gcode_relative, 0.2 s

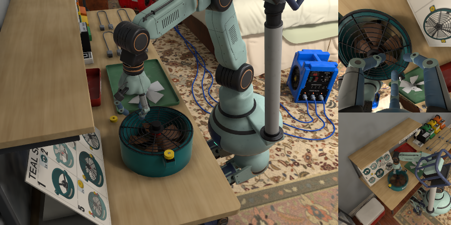R 415 202 164, 1 -2 -100, 37 -93 2, 45, tips 0 -30 146, 26 15 146, -27 16 147. Base. Camera 529 974 772, -22 -75 -62, -96 27 1

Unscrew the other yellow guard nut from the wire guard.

G91 G1 X-19.2 Y50.3 Z0.0 A0.2 B0.0 C-20.8 S45.2
